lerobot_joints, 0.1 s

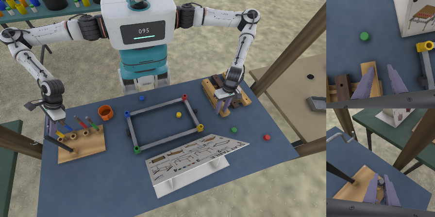R joints 108 90 -120 122 49 -82 96, 409 -529 142, 31 -47 -83, -84 -54 0, 15. L joints 99 70 -118 108 78 -62 45, 462 373 71, 20 2 -98, 8 -100 0, 40. Torso joints 387. Base. Camera 806 -91 854, -48 15 -86, 25 97 3
{"right_j1.pos": 108.5, "right_j2.pos": 89.7, "right_j3.pos": -119.8, "right_j4.pos": 122.1, "right_j5.pos": 49.4, "right_j6.pos": -82.0, "right_j7.pos": 95.9, "right_grip.pos": 12, "left_j1.pos": 99.4, "left_j2.pos": 69.9, "left_j3.pos": -117.8, "left_j4.pos": 107.7, "left_j5.pos": 78.5, "left_j6.pos": -62.5, "left_j7.pos": 45.5, "left_grip.pos": 31, "t1.pos": 387.4, "forward.pos": 0.0, "left.pos": 0.0, "turn_left.pos": 0.0}

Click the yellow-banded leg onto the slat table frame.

{"right_j1.pos": 109.1, "right_j2.pos": 90.0, "right_j3.pos": -118.7, "right_j4.pos": 122.4, "right_j5.pos": 50.3, "right_j6.pos": -83.2, "right_j7.pos": 94.9, "right_grip.pos": 0, "left_j1.pos": 99.3, "left_j2.pos": 69.9, "left_j3.pos": -117.8, "left_j4.pos": 107.7, "left_j5.pos": 78.5, "left_j6.pos": -62.3, "left_j7.pos": 45.4, "left_grip.pos": 31, "t1.pos": 387.3, "forward.pos": -0.1, "left.pos": 0.0, "turn_left.pos": 0.0}
